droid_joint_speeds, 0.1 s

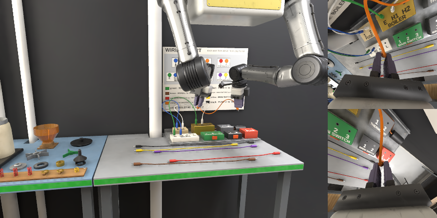R joints -30 5 -19 124 -19 -86 -26, 224 -180 189, 20 -17 -96, 68 -69 27, 11. L joints -22 -8 -32 113 -30 -91 -15, 246 34 196, 18 13 -98, -62 -75 -21, 11. Torso joints 665. Base. Camera -770 379 368, 97 -16 -19, -16 -99 0

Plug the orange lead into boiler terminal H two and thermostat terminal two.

[0.30, -0.04, 0.40, -0.02, 0.64, 0.03, 0.02, 1.00, 0.43, 0.00, -0.27, -0.28, 0.23, 0.23, 0.74, 1.00, 0.001, 0.000, 0.000, 0.00]
